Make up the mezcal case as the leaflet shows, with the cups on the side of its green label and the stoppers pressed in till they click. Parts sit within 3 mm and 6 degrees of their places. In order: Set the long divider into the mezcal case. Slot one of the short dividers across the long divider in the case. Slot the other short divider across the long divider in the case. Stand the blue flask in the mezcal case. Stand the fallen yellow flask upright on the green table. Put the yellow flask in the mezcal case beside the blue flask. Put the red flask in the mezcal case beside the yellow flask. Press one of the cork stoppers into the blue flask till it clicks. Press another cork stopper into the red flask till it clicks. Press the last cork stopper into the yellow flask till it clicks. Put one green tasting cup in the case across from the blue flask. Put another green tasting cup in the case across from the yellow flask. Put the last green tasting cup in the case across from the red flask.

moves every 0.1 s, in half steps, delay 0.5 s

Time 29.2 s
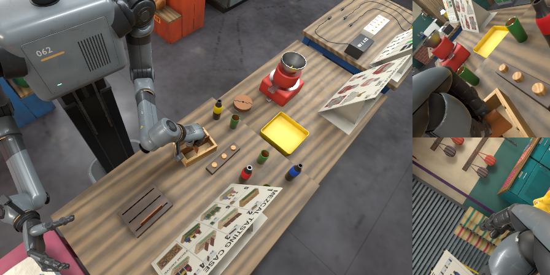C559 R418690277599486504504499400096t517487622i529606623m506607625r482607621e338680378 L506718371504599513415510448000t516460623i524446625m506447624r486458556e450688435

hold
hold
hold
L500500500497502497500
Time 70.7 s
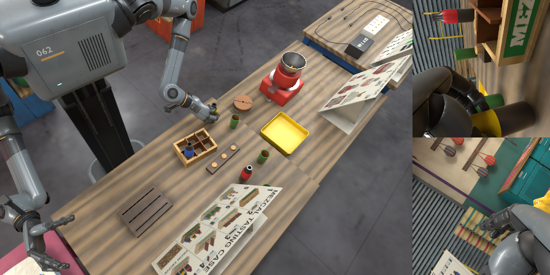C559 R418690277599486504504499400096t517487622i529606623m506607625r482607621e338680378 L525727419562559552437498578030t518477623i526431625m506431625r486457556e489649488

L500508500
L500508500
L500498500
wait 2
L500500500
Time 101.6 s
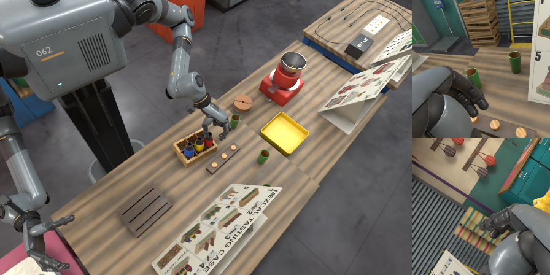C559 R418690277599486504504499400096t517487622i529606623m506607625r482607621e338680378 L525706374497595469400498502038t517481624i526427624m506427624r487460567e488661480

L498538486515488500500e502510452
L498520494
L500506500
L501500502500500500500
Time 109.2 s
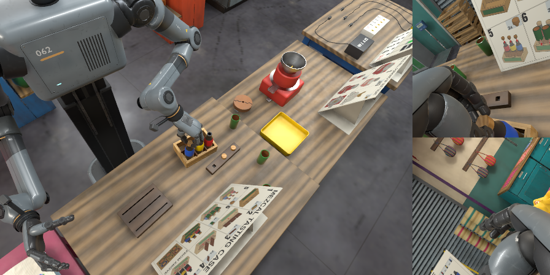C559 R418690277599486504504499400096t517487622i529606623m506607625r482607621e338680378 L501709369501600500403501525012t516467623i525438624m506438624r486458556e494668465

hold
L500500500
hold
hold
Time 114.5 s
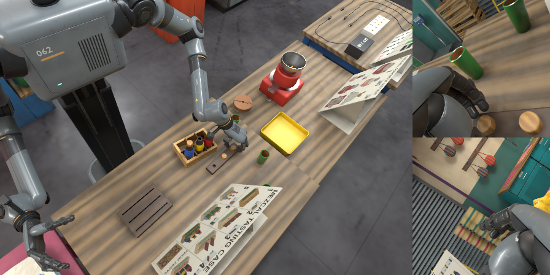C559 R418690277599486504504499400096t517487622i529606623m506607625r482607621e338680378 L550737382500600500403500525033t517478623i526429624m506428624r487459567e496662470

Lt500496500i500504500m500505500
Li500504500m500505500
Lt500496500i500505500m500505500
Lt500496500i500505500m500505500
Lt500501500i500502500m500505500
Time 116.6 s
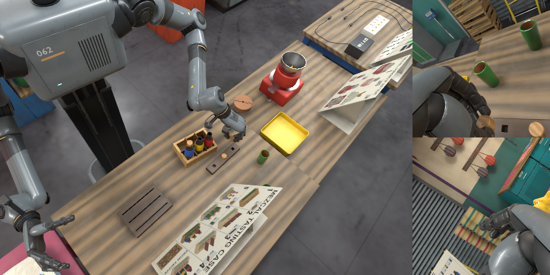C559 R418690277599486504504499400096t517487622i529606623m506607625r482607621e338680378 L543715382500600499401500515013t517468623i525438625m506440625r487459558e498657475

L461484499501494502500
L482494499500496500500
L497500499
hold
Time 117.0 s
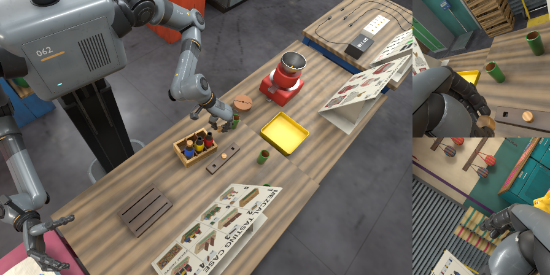C559 R418690277599486504504499400096t517487622i529606623m506607625r482607621e338680378 L528701383500600499400500503013t517468623i525438625m506440625r486458557e497658475

hold
hold
hold
hold
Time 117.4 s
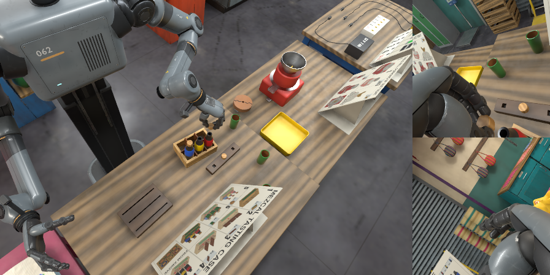C559 R418690277599486504504499400096t517487622i529606623m506607625r482607621e338680378 L521698382500600500400500499013t517468623i525438625m506440625r486458557e495661473

hold
L497516497
L497530497
L498532496
L499528498
L500522500
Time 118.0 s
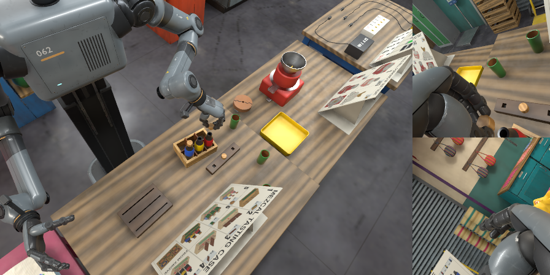C559 R418690277599486504504499400096t517487622i529606623m506607625r482607621e338680378 L521698382500600500400500499013t517468623i525438625m506440625r486458557e496661473

L500518500
L500514500
L500512500
L500508500
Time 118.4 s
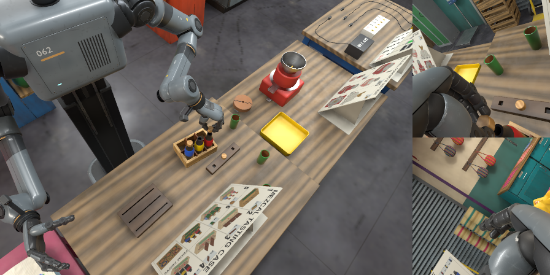C559 R418690277599486504504499400096t517487622i529606623m506607625r482607621e338680378 L521703382500600500400500499013t517468623i525438625m506440625r486458557e495662472

hold
hold
hold
L501506502502500499500t505468486
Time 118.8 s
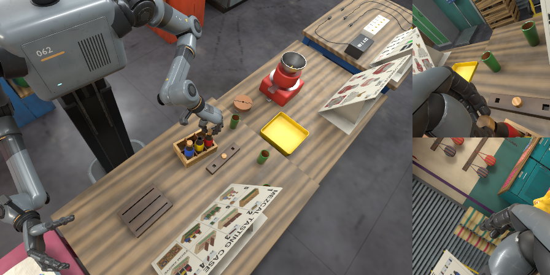C559 R418690277599486504504499400096t517487622i529606623m506607625r482607621e338680378 L521707382500600500400500499013t517468623i525438625m506440625r486458557e494663472

L502512504
L501514502
L499518503e502496504
L501522502
L501524502
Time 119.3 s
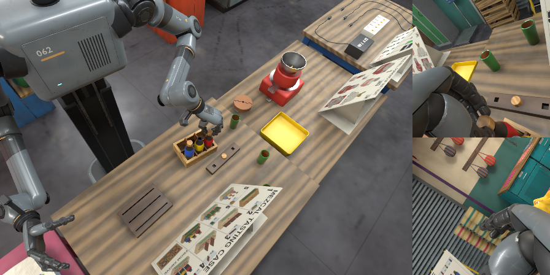C559 R418690277599486504504499400096t517487622i529606623m506607625r482607621e338680378 L521708382500600500400500499013t517468623i525438625m506440625r486458557e493663473

L501526502t504467485m500516492
L501528502
hold
hold
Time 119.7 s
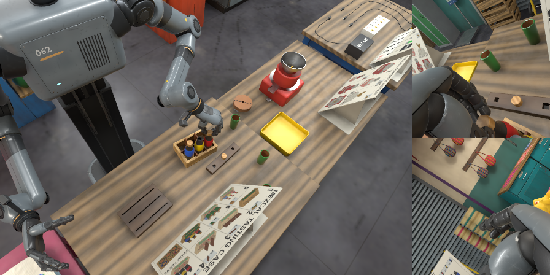C559 R418690277599486504504499400096t517487622i529606623m506607625r482607621e338680378 L521709382502600500400502499012t517468623i525438624m506440624r486458557e494662473

L502520504
L502516504
L501514502
hold
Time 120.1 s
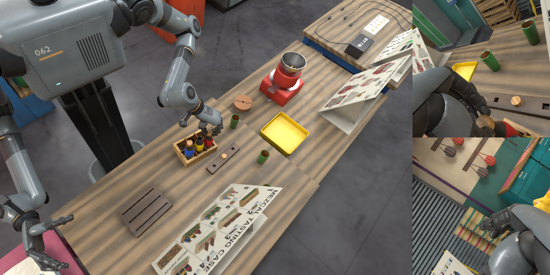C559 R418690277599486504504499400096t517487622i529606623m506607625r482607621e338680378 L521709382502600500400502499012t517468623i525438624m506440624r486458557e494662472

hold
L502502499500500500500
hold
hold
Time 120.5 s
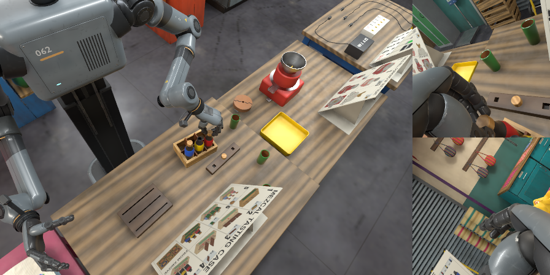C559 R418690277599486504504499400096t517487622i529606623m506607625r482607621e338680378 L521709382502600500400502499013t517468623i525438624m506440624r486458557e494662473

hold
hold
L500500500
hold
hold
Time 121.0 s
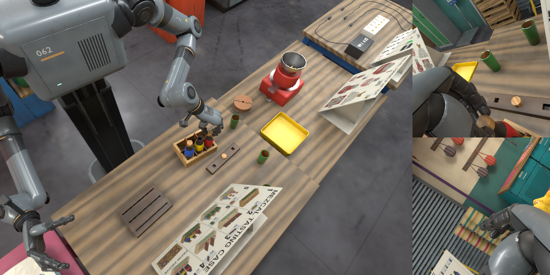C559 R418690277599486504504499400096t517487622i529606623m506607625r482607621e338680378 L521709382502600500400502499013t517468623i525438624m506440624r486458557e494662472

hold
hold
Lt502481494i499510497m500510496
Lt500498500i500501500m500501500
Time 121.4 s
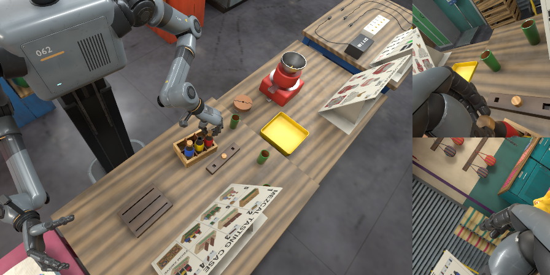C559 R418690277599486504504499400096t517487622i529606623m506607625r482607621e338680378 L521709382502600500400502499013t517468623i525438624m506440624r486458557e494662472

Lt500501500i500499500m500499500
Lt500501500i500498500m500498500
Lt500501499m500498499
Lt500502500i500498500m500497500
Lt500507500i501492500m500491500r500501503
Lt500508500m500491500r500501505
Lt500505500i500495500m500494500r500500506
Lr500501506
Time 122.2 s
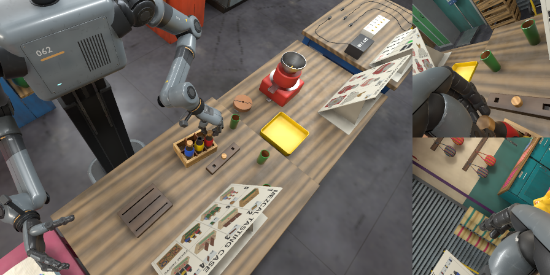C559 R418690277599486504504499400096t517487622i529606623m506607625r482607621e338680378 L521709382501600500400501499018t517471624i525436625m506438625r486458557e494662472

Lr500501505
hold
hold
Lr500500501
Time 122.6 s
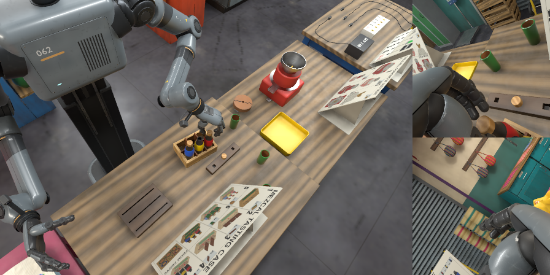C559 R418690277599486504504499400096t517487622i529606623m506607625r482607621e338680378 L521709382501600500400501499032t516478623i526429625m506429624r487459560e494662472

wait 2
L499488503501500502500
L499478503501502502500
L502478495501508502500
L509482485500516500500
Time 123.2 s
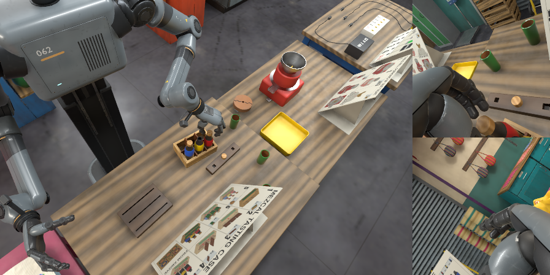C559 R418690277599486504504499400096t517487622i529606623m506607625r482607621e338680378 L521709382501600500400501499034t516478623i526428625m506428625r487460566e494662472

L516486476500526500500
L524486469500532500500
L528490467500534500500
L528496469500534500500
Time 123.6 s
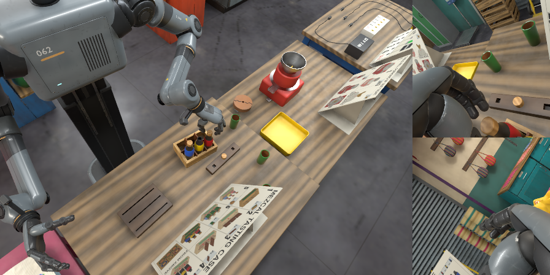C559 R418690277599486504504499400096t517487622i529606623m506607625r482607621e338680378 L521706382500600501400500500034t516478623i526428625m506428625r487460567e494662473

L529504475498532501500e521472504
L528512478498530501500e519472505
L527520482497530499500
L524526486499532498500
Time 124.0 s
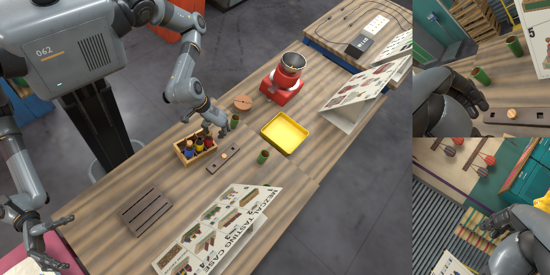C559 R418690277599486504504499400096t517487622i529606623m506607625r482607621e338680378 L525703376500600501402500520034t516478623i526428625m506428625r487460567e498659472

L522534491500534500500
L520540492498536501500
L516544498498536501500
L512546504500538500500
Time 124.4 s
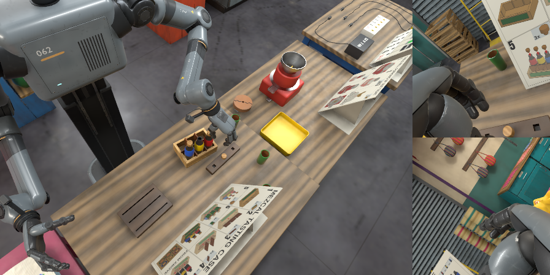C559 R418690277599486504504499400096t517487622i529606623m506607625r482607621e338680378 L531704371500600501409500542034t516478623i526428625m506428625r487460567e503653472

L509548507500538500500
L507546508498536501500
L506542509498530501500
L503534507500522500500
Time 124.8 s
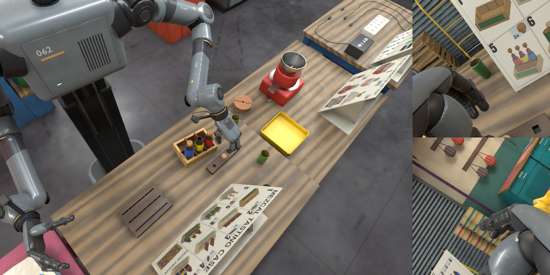C559 R418690277599486504504499400096t517487622i529606623m506607625r482607621e338680378 L536712369500600500423500564034t516478623i526428625m506428625r487460567e505649473

L502518504500510500500
L499506503
L498500501
hold
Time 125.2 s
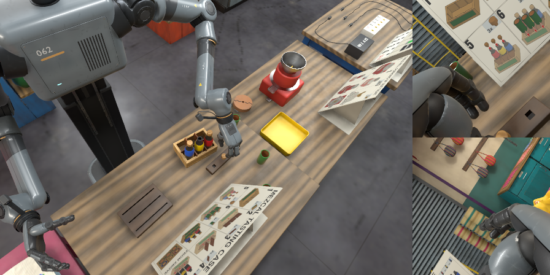C559 R418690277599486504504499400096t517487622i529606623m506607625r482607621e338680378 L538722370500600500444500583034t516478623i526428625m506428625r487460567e507645474

L500502500
L502518499
L504534498498500501500
L504540500
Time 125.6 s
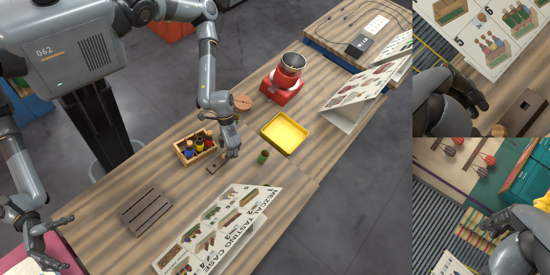C559 R418690277599486504504499400096t517487622i529606623m506607625r482607621e338680378 L539725371500600501450499586034t516478623i526428625m506428625r487460567e507644474

L502540499
L500532500
L500522500
L500512500
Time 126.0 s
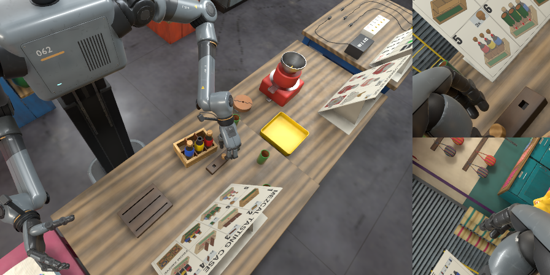C559 R418690277599486504504499400096t517487622i529606623m506607625r482607621e338680378 L539728371500600500449500586034t516478623i526428625m506428625r487460567e507646473

L500504500
hold
hold
hold
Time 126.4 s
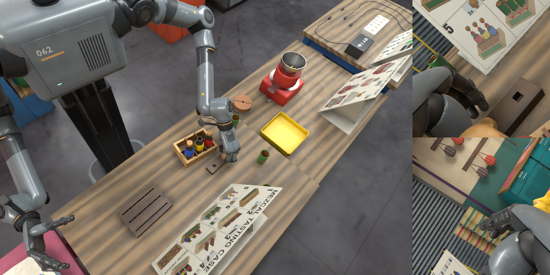C559 R418690277599486504504499400096t517487622i529606623m506607625r482607621e338680378 L539736371500600500450500586034t516478623i526428625m506428625r487460567e505651471

Lt500497500i500503500m500503500
Lt500495500i499505500m500505500
Li499505500m500505500
Lt500496500i499506500m500505500
Lt500496500i499506500m500505500
Li499506500m500505500
Lt500496500i499506500m500505500
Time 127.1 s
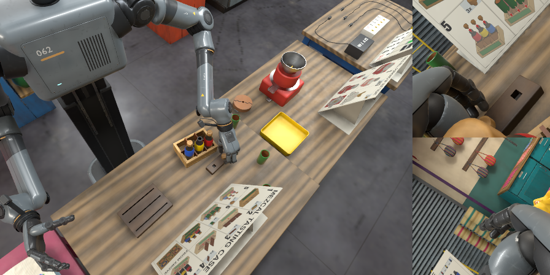C559 R418690277599486504504499400096t517487622i529606623m506607625r482607621e338680378 L539737371500600500450500586032t516478623i526429625m506429625r487460567e505652471

Lt500501500i500501500m500505500
Li500500499m500505500
Lt501491498i499506498m500503498
Lt503477493i499513496m500507496r500500497
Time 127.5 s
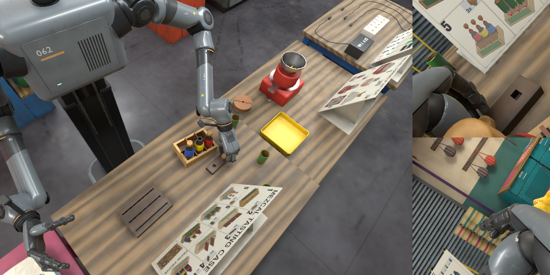C559 R418690277599486504504499400096t517487622i529606623m506607625r482607621e338680378 L539737371500600500450500586020t517473623i525436625m506436625r487460567e504652471

Lt503472490i499515495m500510494
L500496500r500500497
L500478500t503475491i499515495r500500497
L500456500500498500500r500500497
